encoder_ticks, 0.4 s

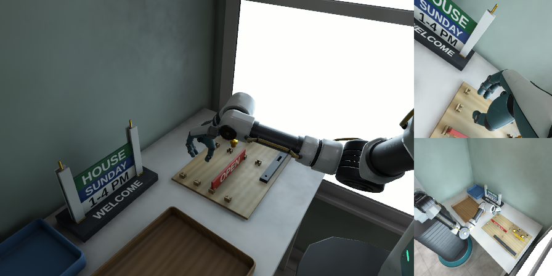R joints 4 40 96 31 -61 15, 471 -457 132, 1 0 -100, 99 -16 1, 32, tips 15 24 124, 24 70 125, 6 70 125, -10 40 66, -22 39 59. Torso joints 456. Base. Camera 182 179 698, 32 -75 -58, -91 -41 3
2088,2501,3143,2402,1348,2219,32,15,24,124,24,70,125,6,70,125,-10,40,66,-22,39,59,456,0,0,2048

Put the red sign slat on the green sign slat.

1947,2641,3094,2532,1523,2226,32,15,23,124,24,70,125,6,70,125,-10,40,65,-21,39,59,456,0,0,2048
